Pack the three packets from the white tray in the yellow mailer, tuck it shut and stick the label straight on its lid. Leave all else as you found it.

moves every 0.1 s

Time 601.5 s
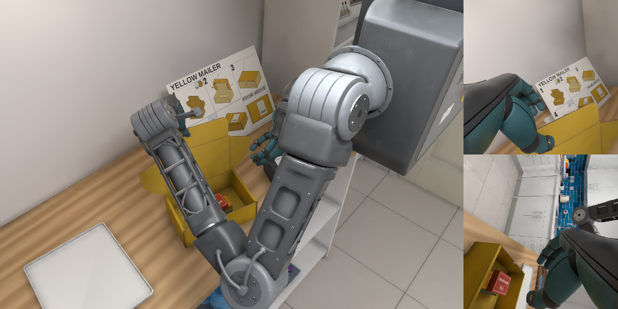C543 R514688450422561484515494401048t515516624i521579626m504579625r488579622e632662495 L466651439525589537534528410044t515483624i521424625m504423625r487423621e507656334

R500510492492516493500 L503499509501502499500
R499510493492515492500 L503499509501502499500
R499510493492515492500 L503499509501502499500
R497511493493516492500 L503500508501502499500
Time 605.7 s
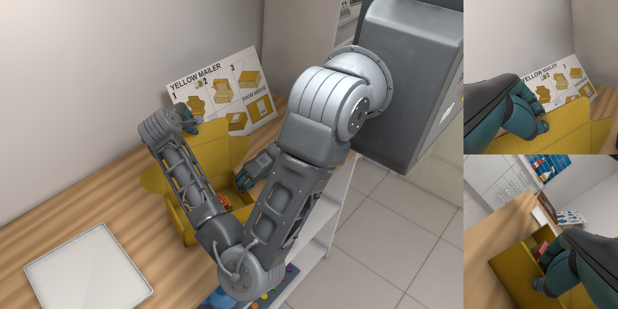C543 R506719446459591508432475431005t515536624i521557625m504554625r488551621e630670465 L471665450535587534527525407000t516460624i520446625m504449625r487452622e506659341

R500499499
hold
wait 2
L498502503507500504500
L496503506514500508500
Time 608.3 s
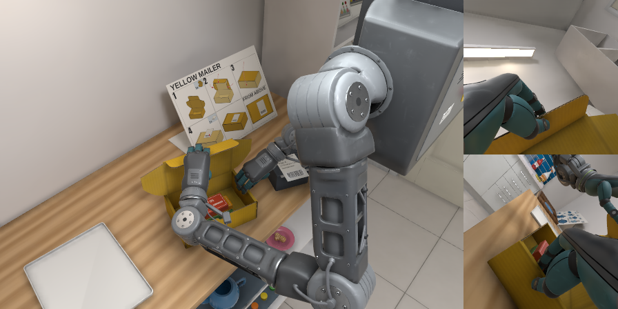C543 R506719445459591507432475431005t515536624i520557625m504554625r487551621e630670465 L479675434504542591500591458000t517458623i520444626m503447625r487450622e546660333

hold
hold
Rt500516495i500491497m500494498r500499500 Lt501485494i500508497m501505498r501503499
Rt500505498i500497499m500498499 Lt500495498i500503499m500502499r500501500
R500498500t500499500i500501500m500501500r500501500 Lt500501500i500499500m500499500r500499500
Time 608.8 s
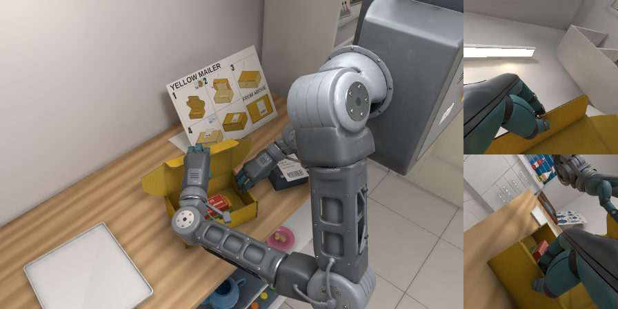C543 R506719445459591508432475431007t515534624i520557625m504554626r487551622e630670465 L479675434505541591500591459000t517459624i520444626m503447626r487450622e546660333

Rt500497500i500503500m500503500r500503500 Lt500503500i500497500m500497500r500496500
Rt500496500i500505500m500505500r500506500 Lt500505500i500495500m500495500r500496499
R500500500t500485499i500516500m500514499r500520500 Lt499518500i500484499m500484499r500482500
Rt500483500i500516500m500519500r501517500 Lt498521501i500481499m500481499r500479500
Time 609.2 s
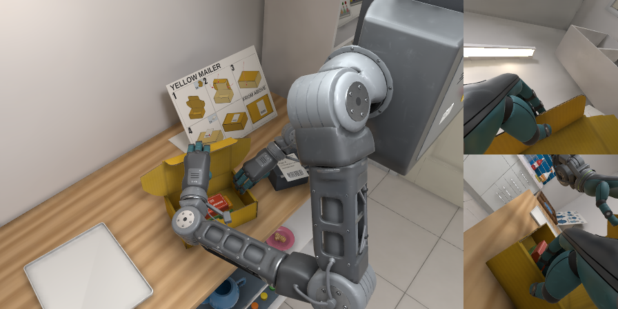C543 R506719446459591507432475431028t515524624i520569626m504565625r487565622e630670465 L479675434505541591501591458022t517470624i520432626m503435625r487437622e546660333

Rt500489500 Li501487500m501485500r501484500
Rr500509500 Li501495500m501492500r500490500
Lr500495500
hold
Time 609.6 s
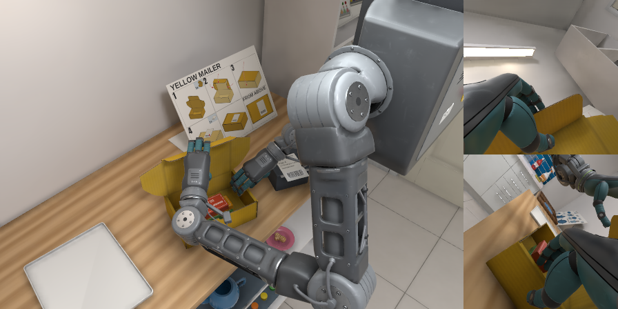C543 R506719446459591507432475431044t515517624i520576625m504576626r487577622e630670465 L479675434505541591501591458043t515482624i521423625m504424625r487424622e546660333

Rt500501500
Ri501500500
R500499500 L500500499
R500497500
R501491499 L501500498
R501483498e502500501 L501499498
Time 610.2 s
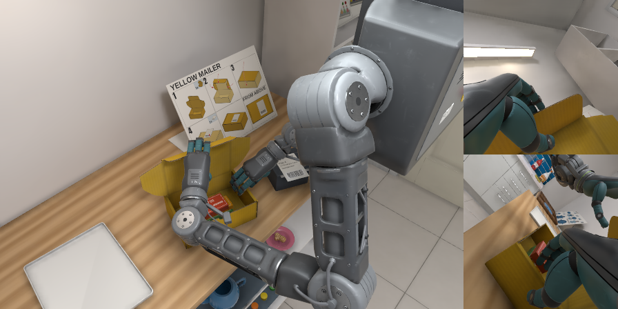C543 R506717445459591508432475431044t515517624i521576625m504576626r487577622e630670465 L479675434505541591501591458044t515482624i521423625m504423625r487423622e546660332

R501474497500499501500e502499506 L503497495
R500469497500497502500e501499511 L504495492
R500472497501491504500e498498521 L505494489499500499500
R499477498502486506500e495497530 L505492487498500498500
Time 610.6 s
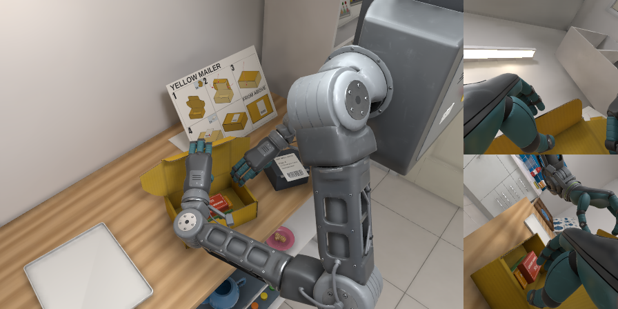C543 R507706444456590506435473429044t515518624i521576625m504576626r487577622e630669470 L481673431505542591501591458044t515482624i521423625m504423625r487423622e548658330

R499480501503484508500 L504490485497500498500
R501483501503483508500 L501488484497500498500
R504486502503483508500 L488489489495500496500
R505487503503483508500 L474491496493500493500
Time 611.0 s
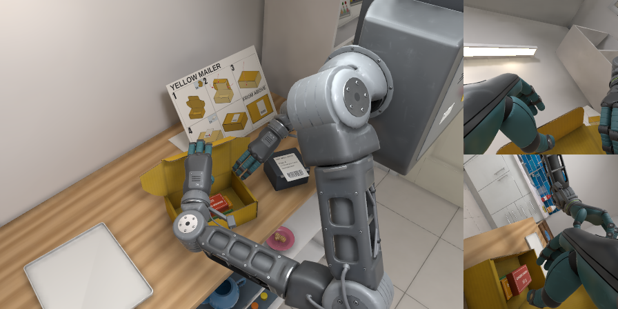C543 R507697444445583497460471413044t515518624i521576625m504576626r487577622e628667483 L480669424507547588505588453044t515482624i521423625m504423625r487423622e549654324

R507488505503483508500 L466492499492500492500
R510490506504483507500 L465494497491500492500
R513493508505483507500 L466497496491500492500e459490487
R514495509505483507500 L466499495490501493500
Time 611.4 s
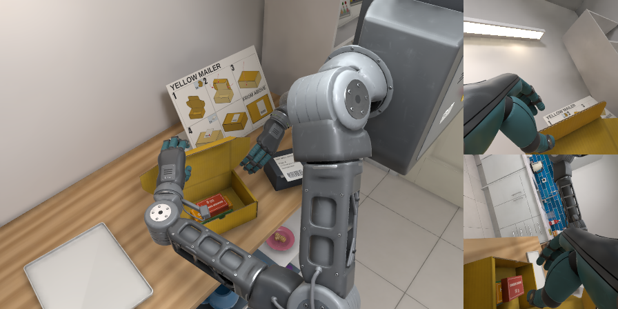C543 R511692446438577488486474404044t515518624i521576625m504576626r487577622e628663494 L466667423513557581515580442044t515482624i521423625m504423625r487423622e532651319

R515497512505483508500 L466502495490501493500
R515497514505484508500 L467505495490501493500
R515499516505484508500 L469507496490501493500
R514499518505484509500 L469507497490502493500
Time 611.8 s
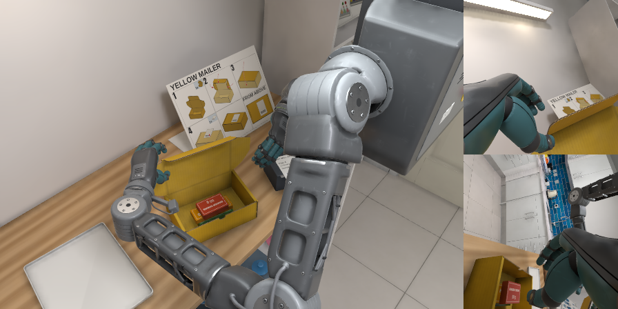C543 R516691451433571479510480402044t515518624i521576625m504576626r487577622e631659502 L453668421520565573521570432044t515482624i521423625m504423625r487423622e515646317

R513499520505485510500 L470509498490502493500
R510498521506486510500 L471510500490502493500e463485505
R506498523506486511500 L473511504491502493500e464486509
R502496524506487512500 L474512507491502493500
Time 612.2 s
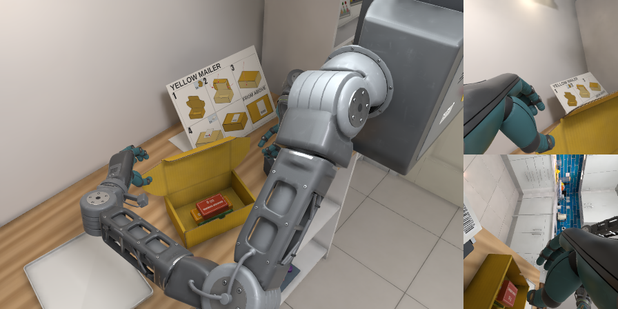C543 R521690460428562468536493407044t515518624i521576625m504576626r487577622e632655508 L440673420531573561526555421044t515482624i521423625m504423625r487423622e499641319

R499495525505488513500 L478513510491502493500
R496493525505489514500 L480512512491502494500
R492492525505489515500 L482511514492502494500
R489491523505491514500 L486509515493502494500
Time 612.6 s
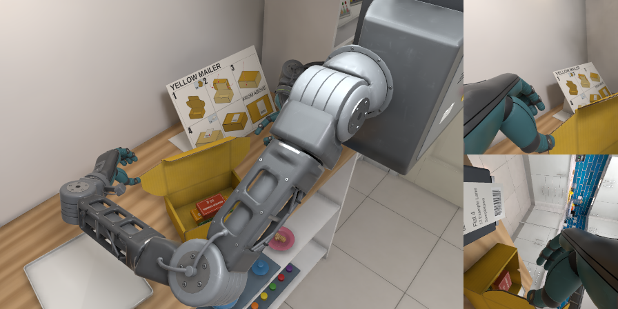C543 R519686470423549460551510415044t515518624i521576625m504576626r487577622e630652511 L431679424541576550528541414044t515482624i521423625m504423625r487423622e487638328

R493494514503495509500 L492506510
R497498505501498503500
hold
R500500499
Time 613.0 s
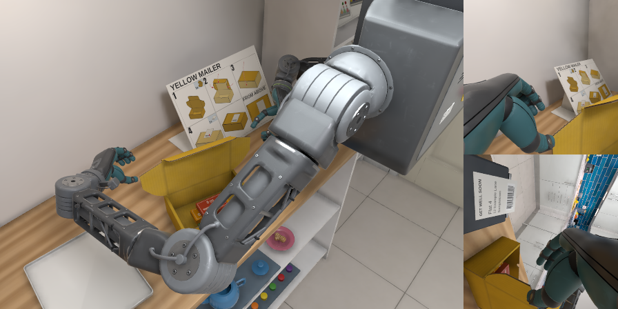C543 R517685474421544457554516418044t515518624i521576625m504576626r487577622e628652512 L429680427544577547529538412044t515482624i521423625m504423625r487423622e484639332

R498501499t500505500i500495500m500494500r500495500 L501501500t500494500i500505500m500505500r500505500
R488507495501499500500 L506507498500498500500
R478512491501497500500t500505500i500495500m500494500r500495500 L511514497500497500500t500494500i500505500m500504500r500505500
R476513489500498500500t500504500i500495500m500494500r500495500 L513517500t499495500i500505500m500504500r500505500
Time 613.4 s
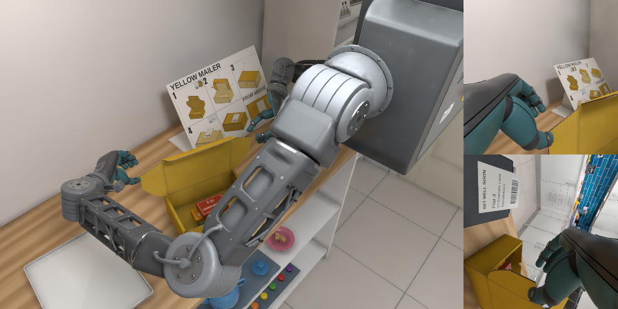C543 R512687472422544455556517419033t515522624i521571625m504570626r487572622e623653511 L431683426542577548531538413033t516476625i521428625m504428625r487428622e486640330

R481511490t500504500i500495500m500494500r500495500 L512516506i500505500m500504500r500505500
R490506494t500504500i500495500m500494500r500494500 L510515507t500496500i500505500m500504500r500505500
Rt500504500i500495500m500494500r500494500 L507512505t500495500i500505500m500504500r500505500
Rt500504500i500495500m500494500r500494500 L504507503t500495500i500505500m500504500r500505500e500500500
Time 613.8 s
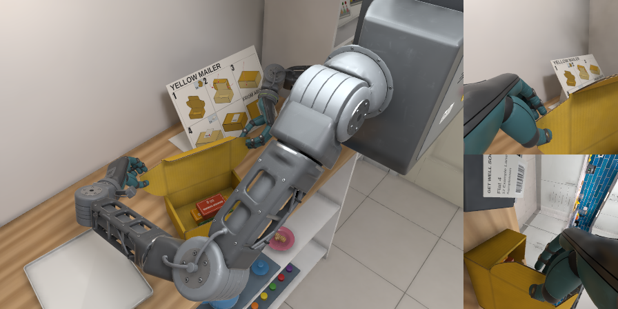C543 R507690469422544455556516419022t515527624i521565625m504563626r487565622e617655509 L436689428542577548531538413022t515471625i521435625m504433625r487435622e489643331

Rt500505500i500495500m500494500r500494500 Lt500496500i500505500m500504500r500505500e498498498
Rt500505500i500495500m500494500r500494500 Lt500495500i500505500m500504500r500505500
Rt500505500i500495500m500494500r500494500 Lt500495500i500505500m500504500r500505500
Rt500505500i500494500m500494500r500494500 Lt500495500i500506500m500505500r500505500
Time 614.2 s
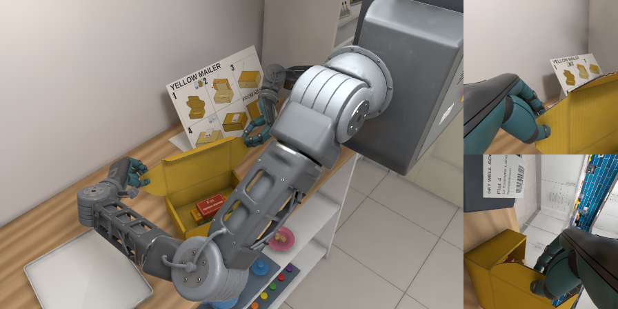C543 R507690469422544455556516419009t515533624i521558626m504555626r487557622e618655509 L436690429542577548531538413011t515465625i521441626m504438625r487441622e488642330

Rt500505500i500494500r500494500 Lt500495500i500506500m500505500r500506500
Rt500505500i500494500m500497499 Lt500495500i500506500m500505500r500506500
Rt499505500 Lt500499499i500501499m500505500r500505500
Rt500504499i499497499m500497499r500495500 Lt500500499m500505500
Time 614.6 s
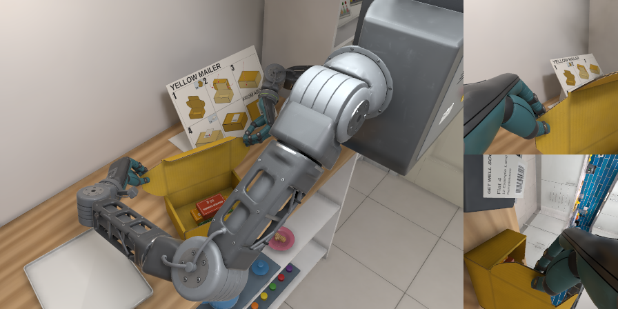C543 R507690469422544455556516419000t515537625i522553626m504551626r487552622e618655509 L436690429542577548531538413003t515462625i521444627m504445625r487448622e488642330

Rt501512495i499493496m501496498 Lm500505500
Rt502519492i499488495m501494497 Lt500490497i499508498m500500499r500503500
Rt502521491i499487494m501493496 Lt501483495i499512497m500501498
Lt502477491i499516494m500502497
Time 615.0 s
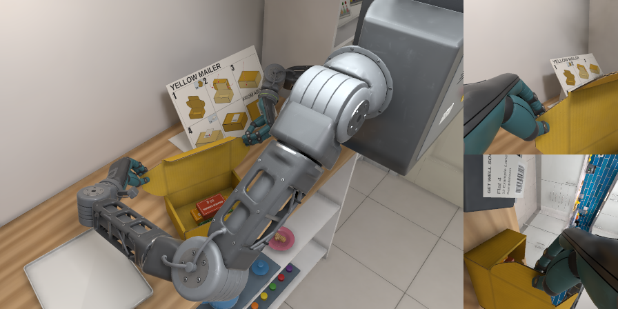C543 R507690469422544455556516419000t516539624i522552626m504550625r487547622e617655509 L436690429542577548531538413000t515460624i521444626m504447624r487451622e488642330

Lt502479492
Lt501481492i499517493m500503498
hold
R500501501
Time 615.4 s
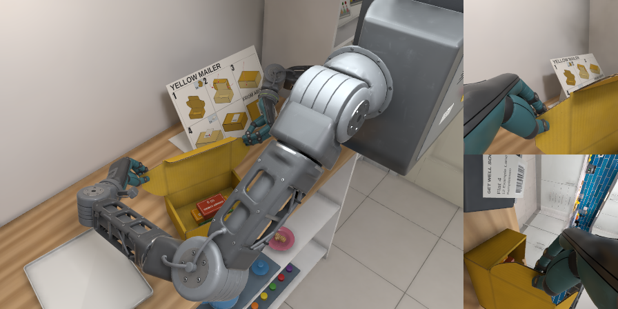C543 R507690469422544455556516419000t516539624i522552625m504550625r487547622e618655509 L436690429542577548531538413000t516459624i524445626m504447624r487452622e488642330

hold
Rr501497498
hold
hold
R502501497500507502500 L502500496503493498500
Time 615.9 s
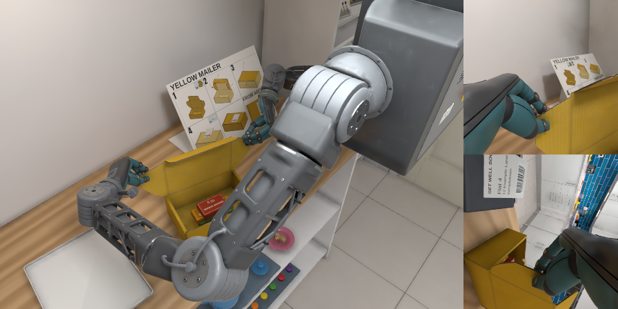C543 R507690469422544455556516419000t516539624i522552625m504550625r488546621e618655509 L436690429542577548531538413000t517459624i524445626m504448624r487452622e488642330

R504502493500514504500 L504501493505486496500
R506502489499518504500 L507503491506483495500
R505501491499518505500 L506502493506483496500
R504501491499518505500r500499500e529507482 L507501494506483496500m501505498
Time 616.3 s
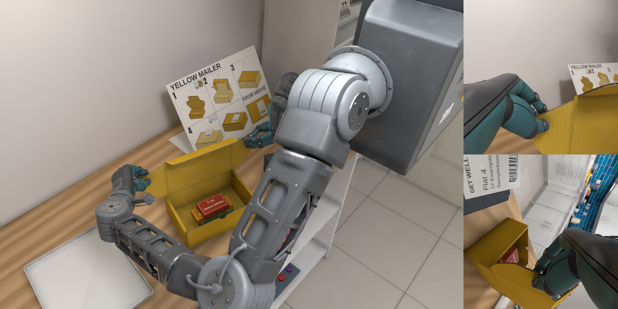C543 R509691467410538477532519407000t515538624i522551625m504550625r488546621e629657505 L438690426532570564555542427000t516458624i524445626m504446624r487452622e499645324

R503501490499518505500 L507501493507483496500
R502500489499518505500i498490496 L507501493507483495500
R501500490500518505500 L508502494506482495500
R500500489500518505500 L508501495506483496500
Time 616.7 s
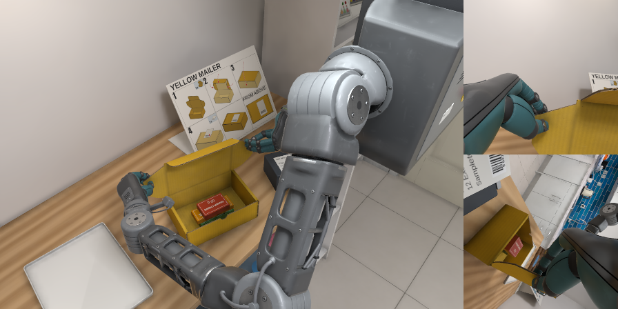C543 R509691464405532501505520402000t515537624i520550625m504550625r487547622e640660497 L440690423518562577574543448000t515458624i524445626m504445625r487452622e513648320

R499500489499518505500 L509501496507483496500t502482493i495517493m500508496
R498500489499517505500 L510501497507483495500
R498500489499517506500 L511502497507484495500
R496500488498517508500 L512502498510487497500t505482493i502515494r501501499
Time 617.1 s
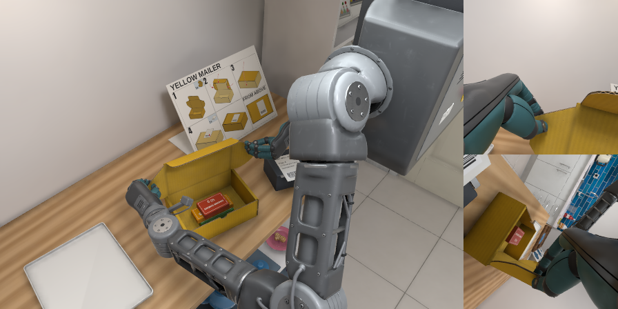C543 R509691460406524525479518404000t515537624i520550625m504550625r487547622e646663483 L443690421501554584586542472000t513459624i517446626m503445625r487452622e528652320

R496501488498516510500 L513503499513490498500e547523531
R495501488498515512500t504523491i500492497m500493497 L513504500516494499500e544522538
R494501487498513513500 L513504499518497500500i500516493r500499501
R493502487497513514500 L514504501518497501500
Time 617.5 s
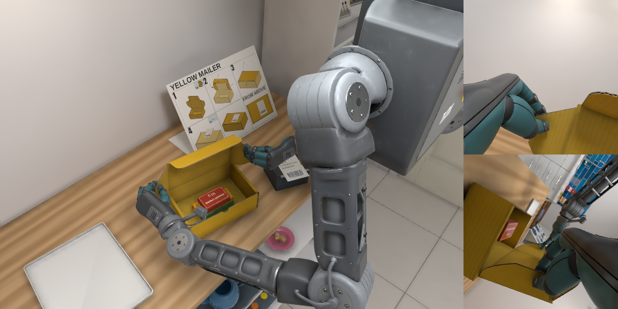C543 R508691455410509543457509410000t515539624i520551625m504551626r488546622e649665470 L447691420494534594588546489000t516459624i522446626m503446624r488453620e546661334

R492502489497513514500t503521492i500490496 L514504503519497501500
R491502489497513514500 L514503504519498501500t502481492r499497502
R489502489498513513500t504520492i500489495m501490495 L514503505519498501500
R487503488498512513500e476508485 L515503507518498501500e509505525
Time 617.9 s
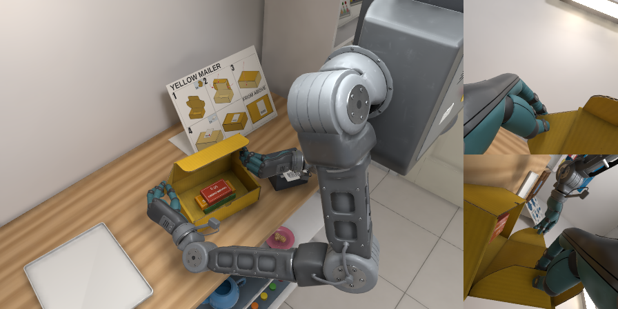C543 R505691452421494561439496421000t515538624i522552626m503551627r488546621e642667469 L452692421488510599588548506000t516459624i522445626m504447624r488454619e555665349

R487504485498509511500 L518504508516498500500t501481492r500498502e506502515
R492507481502500503500 L519507501510499499500e507498502
R499511479506492494500 L520513494503498497500m501502499r501503499e509495492
R505517480507488489500 L518517489500498496500e508494486
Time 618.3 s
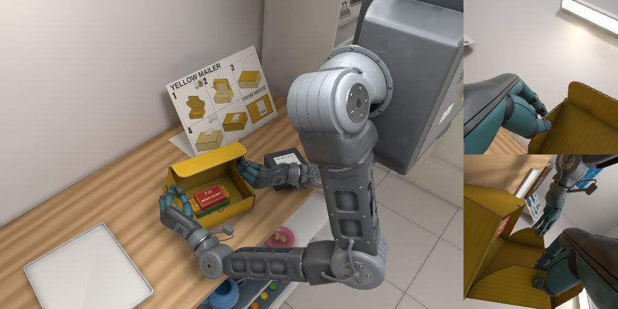C543 R503694446422489562439496421000t515538624i522552625m503551627r488546621e636669465 L458694420484500599588544514000t519460624i522443627m504450622r488452621e559664351

R508520481508487487500 L514519487499498496500t497481492m500500501e505495486
R510522485508486487500 L510521487498498497500e501496488
R512522488508487488500 L507522488497499497500e499498492
R511520492507488490500i498485494m501493495r500499499 L504520490498499498500e497500497
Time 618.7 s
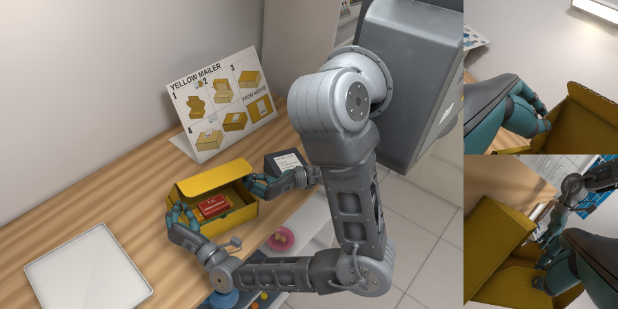C543 R507704439411498546455517412000t515537624i522555626m503550626r488545621e641668466 L462704412479504598590539518000t518459624i523443627m504449624r488454621e561662346

R509518494505490492500 L501517492498499498500
R505511497503494495500 L500511498t497481492m501502498
hold
hold
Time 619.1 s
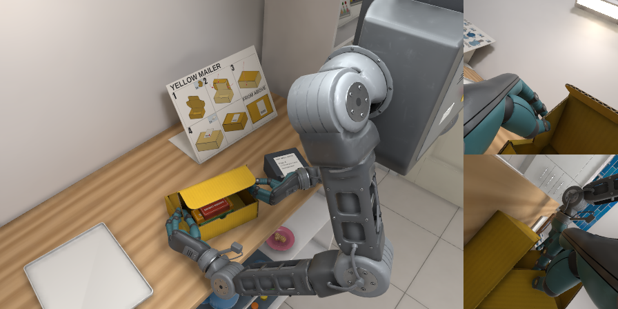C543 R509707438409500541461523411000t514537624i523554626m503550625r487546621e642667469 L462707410478504597591538519000t518460624i523444626m505450623r488454621e560663346

R499501499499498498500 Li497518493m500501500
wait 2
Rt506522491m501494497 Lt497485494i498514495m500501500
L501502501t499495499i499505499m500500499
L501501501t500501500i500499500m500499500r500499500
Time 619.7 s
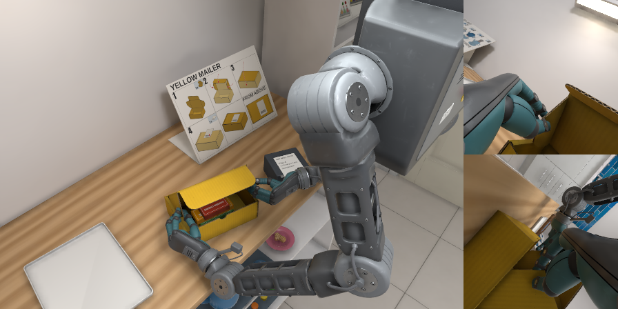C543 R509707438408501540461523411000t515537624i523554626m504550625r487546621e642667469 L462707410478505597591538519000t518460625i522444627m505449623r488454621e560663346

Lt500503500i500497500m500497500r500496500
Lt500505500i501494500m500495501r500494500
Lt498517499i500484499m500483501r500482501
Lt498526500i500474497m500477502r500470501
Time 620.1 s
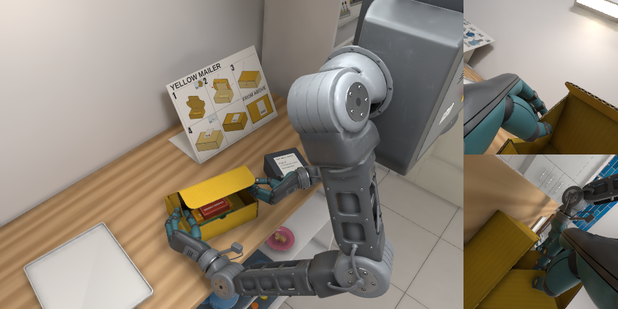C543 R509707438408501540461523411000t515537624i523554626m504550626r487546621e642667469 L462707411479505598591538518014t517468625i523435627m505441624r488446621e560663346

Li498480498
Lt499512500i499491499m499486501
L500500500i499500500r499493500
hold
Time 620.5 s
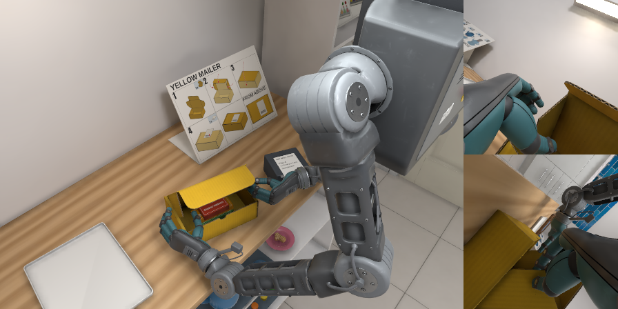C543 R509707438408501540461523411000t515537624i523554626m504550626r487546621e642667469 L462707411479505598591538518055t516488625i521416625m504421626r488421621e560663346

hold
Rt507522492i497484494r501497499 Lr500499500
L500499499m500499500r500499500
L500498498
L503495492
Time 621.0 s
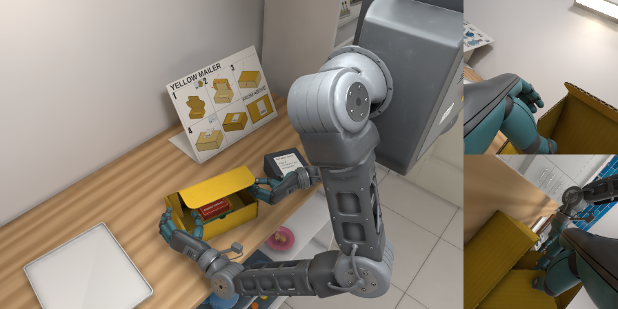C543 R509707438408501540461523411000t515537624i522554627m504550626r487546621e642667469 L462707410479505598591538518056t515489625i521417625m504418626r487417622e560662346

L505492486500499500500
L508491476
L508490471499501500500
Rt507522491i497483492 L504490478494506501500e504490482
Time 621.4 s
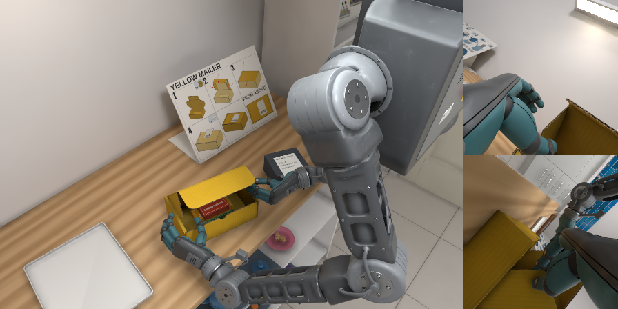C543 R509707438408501540461523411000t515537625i522554627m504550626r488546621e642667469 L465703401479506598591538518057t515489625i521417625m504418626r487417622e565659341

L497489491489510503500
L493488500487513503500
Rt508523491i500485494 L492488502487514503500
L490487503487513504500
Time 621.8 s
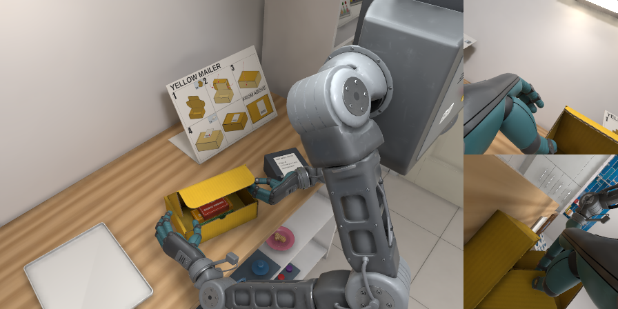C543 R509707438408501540461523411000t515537624i520553626m504550626r487546621e642667469 L464699400495523597590543494057t515489625i521417625m504418626r487417622e559655329

L488486505487513505500e476492477
L485484505487513505500e477496484
L482483506487512506500e472495485
L477479507488512508500
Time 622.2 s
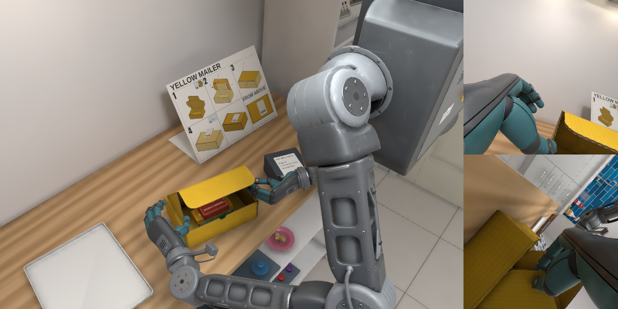C543 R509707438408501540461523411000t515537624i521554626m504550626r488546621e642667469 L458694402511542590583546469057t515489625i521417625m504418626r487417622e548652321

L471476509489512510500
L466472513491510512500
L467470517492508513500
L483471523493507510500e464487490
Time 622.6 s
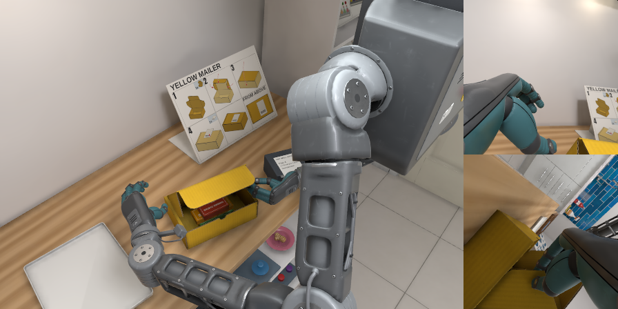C543 R509707438408501540461523411000t515537624i521554626m504550626r488546621e642667469 L445683407516556581569553450057t515489625i521417625m504418626r487417622e529648315

L504475527492508505500e472480485
L526486522491509498500e480474480
L539496515490511493500e483469478
L545503510490512490500e482468480
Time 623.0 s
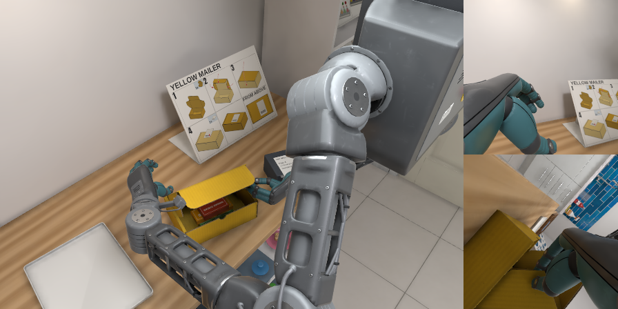C543 R509707438408501540461523411000t515537624i521554626m504550626r488546621e642667469 L454677416527566570561545434057t515489625i521417625m504418626r487417622e519637307

L544505509490512490500
L542506508490512490500
L538507506490512490500
L530512504493510493500
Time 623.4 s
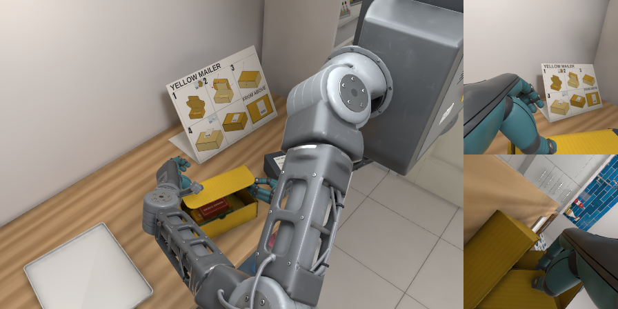C543 R509707438408501540461523411000t515537624i521554626m504550626r488546621e642667469 L473679418548570553553525419057t515489625i521417625m504418626r487417622e510626303

L522517502497507496500
L512519501501504499500e503511505
L505518499503501501500e508514505
L501511499e507510503
